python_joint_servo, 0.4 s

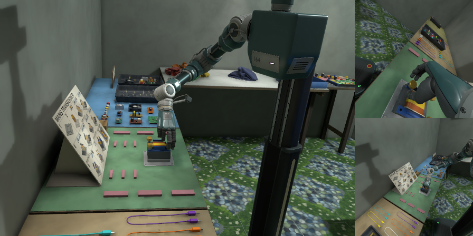R joints -10 57 -21 109 81 -50 -57, 339 -212 87, -2 3 -100, 35 94 2, 35, tips 15 22 124, 24 72 125, 6 72 125, -10 41 61, -22 39 56. Torso joints 870. Base. Camera 897 803 644, -47 -81 -35, -88 48 7
arm.servo_j([-0.183, 0.998, -0.363, 1.897, 1.411, -0.875, -0.998])
arm.gripper.move(0.035)
arm.move_thumb(0.015, 0.022, 0.124)
arm.move_index(0.024, 0.072, 0.125)
arm.move_middle(0.006, 0.072, 0.125)
arm.move_ring(-0.010, 0.041, 0.061)
arm.move_little(-0.022, 0.039, 0.056)
torso.move(0.870)
base.move(0.000, 0.000, 0.000)

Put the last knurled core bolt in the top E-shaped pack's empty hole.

arm.servo_j([-0.183, 1.002, -0.361, 1.900, 1.413, -0.876, -0.995])
arm.gripper.move(0.036)
arm.move_ring(-0.010, 0.040, 0.065)
arm.move_little(-0.022, 0.039, 0.059)
